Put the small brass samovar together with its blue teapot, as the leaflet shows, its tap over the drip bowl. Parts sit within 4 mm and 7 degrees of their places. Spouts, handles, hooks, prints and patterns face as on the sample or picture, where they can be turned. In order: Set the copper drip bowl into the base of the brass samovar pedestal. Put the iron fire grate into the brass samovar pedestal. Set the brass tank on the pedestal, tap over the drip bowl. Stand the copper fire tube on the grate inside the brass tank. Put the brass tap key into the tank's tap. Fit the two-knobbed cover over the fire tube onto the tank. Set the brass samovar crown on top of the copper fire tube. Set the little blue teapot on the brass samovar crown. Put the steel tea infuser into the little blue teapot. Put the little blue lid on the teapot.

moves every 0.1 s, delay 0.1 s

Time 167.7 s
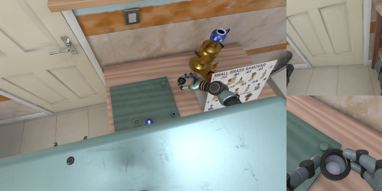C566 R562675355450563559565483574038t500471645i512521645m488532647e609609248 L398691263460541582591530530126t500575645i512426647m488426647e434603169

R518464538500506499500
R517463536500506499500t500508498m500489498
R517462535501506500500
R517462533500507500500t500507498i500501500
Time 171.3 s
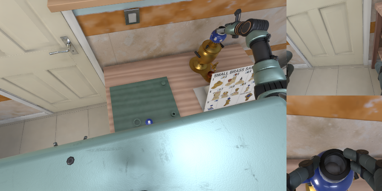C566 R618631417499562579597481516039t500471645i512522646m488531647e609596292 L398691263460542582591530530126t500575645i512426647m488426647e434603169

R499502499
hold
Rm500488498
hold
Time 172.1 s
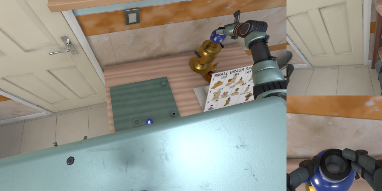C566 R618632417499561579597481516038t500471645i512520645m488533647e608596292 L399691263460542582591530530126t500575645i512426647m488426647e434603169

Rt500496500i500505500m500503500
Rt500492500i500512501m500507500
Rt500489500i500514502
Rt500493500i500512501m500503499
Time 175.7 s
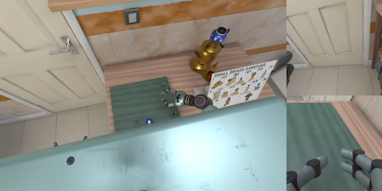C566 R533678328434563541522465591019t500482646i512517646m488517646e594616233 L399691263460542582591530530126t500575645i512426647m488426647e434603169

R473521460501491499500
R474520460500490500500
R475519461501491500500
R476519463501492499500
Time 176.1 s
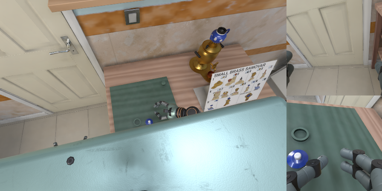C566 R520688308429563531508463592019t500482646i512517646m488517646e581618222 L399691263460541582591530530126t500575645i512426647m488426647e434603169

R479516468500493499500
R484511476500494500500
R490507484500496500500
R497503494
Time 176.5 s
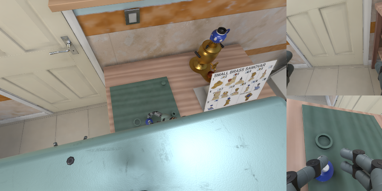C566 R511694295426563525499462592019t500482646i512517646m488517646e571617215 L399691263460541582591530530126t500575645i512426647m488426647e435603169

hold
hold
R500499501
R500504502
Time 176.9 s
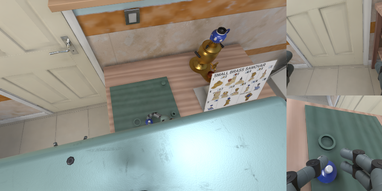C566 R511695294426563524498462592019t500482646i512517646m488517646e569617214 L399691263460541582591530530126t500575645i512426647m488426647e434603169

R501511503
R501516503
R501518502
R500516501
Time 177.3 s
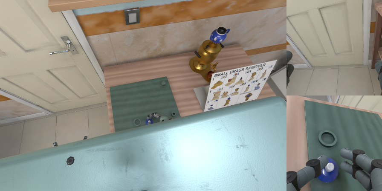C566 R511700295426563524498462592019t500482646i512517646m488517646e569618217 L399691263460541582591530530126t500575645i512426647m488426647e434603169

R500513501
R500507501
R501503500
hold
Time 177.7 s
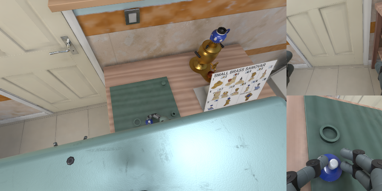C566 R511705295426563524498462592019t500482646i512517646m488517646e568620220 L399691263460541582591530530126t500575645i512426647m488426647e434603169

hold
Rt500505500i500496501m500496501
hold
Rt500505500i500495500m500496500
Rt500505500i500494500m500494500
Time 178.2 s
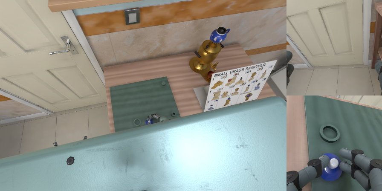C566 R511705295426563524498462592013t500485646i512515647m488515647e568620220 L399691263460541582591530530126t500575645i512426647m488426647e434603169

Rt500503500i500494500m500497500
Rt500500499i500494500m500499500
Rt500500499i500494499
Rt500505498i500498498m500495498
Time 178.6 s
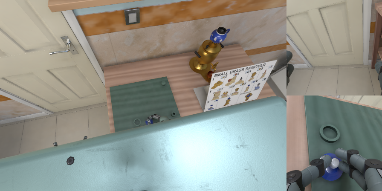C566 R511705295426563524498462592007t500487646i512509647m488514648e568620220 L399691263460541582591530530126t500575645i512426647m488426647e434603169

Rt500509497i500497498m500493497
Rt500511496i500496498m500491497
Rm500490497
Rt500508497
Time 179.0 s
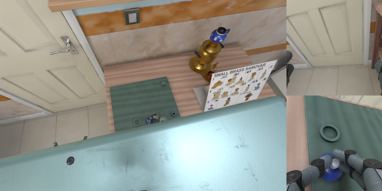C566 R511705295426563524498462592003t500489645i512505645m488514647e568620220 L399691263460541582591530530126t500575645i512426647m488426647e434603169

Rm500489496
hold
hold
R500492500
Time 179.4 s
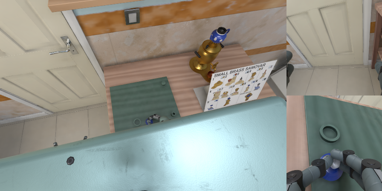C566 R511705295426563524498462592001t500490645i512502644m488514648e568620220 L399691263460541582591530530126t500575645i512426647m488426647e434603169

R501483502501501500500
R506476510501505500500
R512473519500508500500
R518472529500508500500
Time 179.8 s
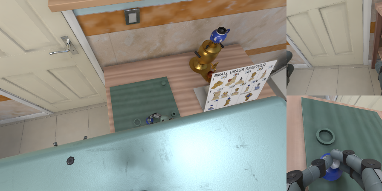C566 R512700296427563526500461592001t500490645i512502644m488514648e570618217 L399691263460541582591530530126t500575645i512426647m488426647e434603169

R522473537501508501500
R524475540501508501500
R524477540500507500500
R524477541500507500500
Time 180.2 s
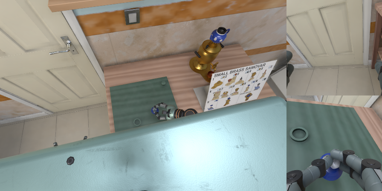C566 R521687312431562536512461591001t500490645i512502644m488514648e580618221 L399691263460541582591530530126t500575645i512426647m488426647e434603169

R524478540501507500500
R525477540501508500500
R525476540501508500500
R524476539501508499500t500506497m500488495
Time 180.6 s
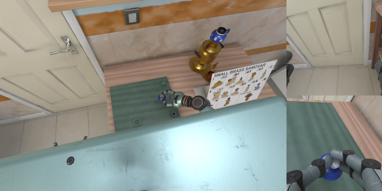C566 R532677330435562544522460589001t500490645i512502644m488514648e593617232 L399691263460541582591530530126t500575645i512426647m488426647e434603169

R524475539501508499500
R524474538500508500500
R525473538500509500500
R525474536501509500500
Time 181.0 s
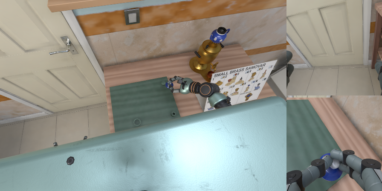C566 R543666348441562551532460586002t500489645i512502644m488513647e604613245 L399691263460541582591530530126t500575645i512426647m488426647e434603169

R525472536501509500500
R525471536501509499500
R525471534501509499500
R526470533500509500500
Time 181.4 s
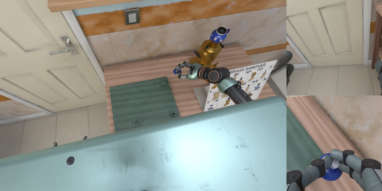C566 R554654364449562559543459580002t500489645i512502644m488513647e612607256 L398691263460541582591530530126t500575645i512426647m488426647e434603169

R526470533500510500500
R527471532501510499500
R529470532501510499500
R529471530500511500500
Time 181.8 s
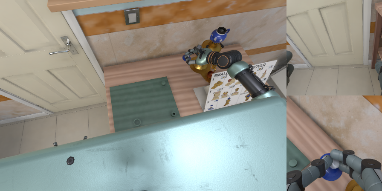C566 R566641379458562566554459573002t500489645i512502644m488513647e618599266 L398691263460541582591530530126t500575645i512426647m488426647e434603169

R530472530501511500500
R532473530501512499500
R534474528500513499500
R535476527500513499500
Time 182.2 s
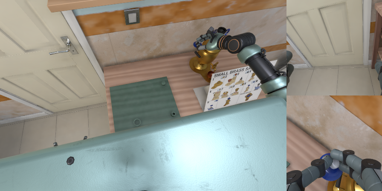C566 R580629393470562572566458563002t500489645i512502644m488513647e620594274 L398691263460542582591530530126t500575645i512426647m488426647e434603169

R538478527501513499500
R538482526501513499500
R540484526501514499500
R540487524500514500500
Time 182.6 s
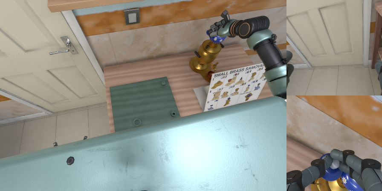C566 R595621404483562576575458551002t500489645i512502644m488513647e618592282 L398691263460542582591530530126t500575645i512426647m488426647e434603169

R538490523500514500500
R531494518500511499500
R522496512501508499500
R511498505
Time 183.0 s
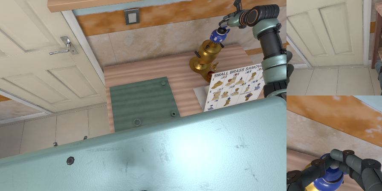C566 R612616415499562578584458535002t500489645i512502644m488513647e613592291 L398691263460542581591530530126t500575645i512426647m488426647e434603168

R503498500
hold
hold
hold
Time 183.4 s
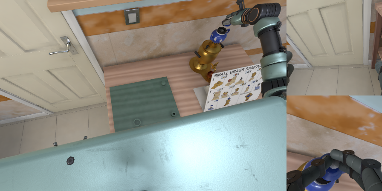C566 R617616417503562578585457531002t500489645i512502644m488513647e612592293 L398691263460542581591530530126t500575645i512426647m488426647e434603168

hold
hold
R499498498
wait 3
R500505498499500500500
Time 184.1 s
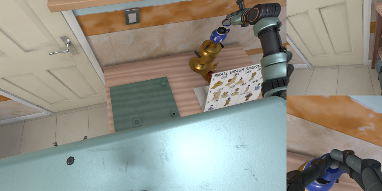C566 R617616417503562579585457531002t500489645i512502644m488513647e612592293 L398691263460542581591530530126t500575645i512426647m488426647e434603168

R500512498498500499500
R500513498
R500511499499500500500
R500509499
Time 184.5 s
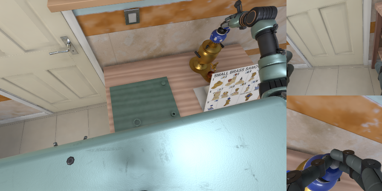C566 R617619417503563577585457531002t500489645i512502644m488513647e611593293 L398691263460542581591530530126t500575645i512426647m488426647e434603168

R499508499
R499508498
R499506498
R500503499
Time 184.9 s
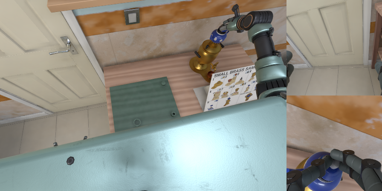C566 R617625417503564577585458532002t500489645i512502644m488513647e609595293 L398691263460542581591530530126t500575645i512426647m488426647e434603168

R500500499
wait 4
Rt500503499m500494498
Rt500499500m500499500
Rt500498500i500502500m500501500
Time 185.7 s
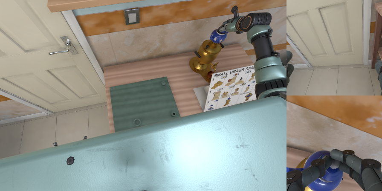C566 R617626417503564577585458532002t500489645i512502644m488513647e609595293 L398691263460542581591530530126t500575645i512426647m488426647e434603169

Rt500497500i500503500m500503500
Rt500496500i500505501m500504500
Rt500494500i500510501m500505499
Rt500496500i500511501m500502499
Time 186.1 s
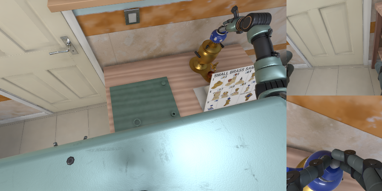C566 R617626417503564577585458532008t500486645i512505645m488516647e609595293 L398691263460542581591530530126t500575645i512426647m488426647e434603168

Ri500509501m500500499
Ri500506501
Ri500503501m500499500
R499494499m500499500
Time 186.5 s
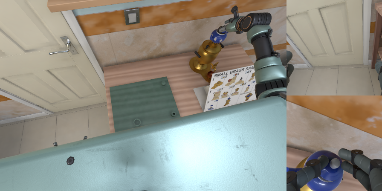C566 R617626417503564577585458532018t500482645i512515646m488518646e609595293 L398691263460542581591530530126t500575645i512426647m488426647e434603168

R499486499
R497482496501502500500t500491500i500510500m500508500
R491482492503504500500t500482500i500518500m500517500
R484486486504505499500t500476500i500525500m500524500
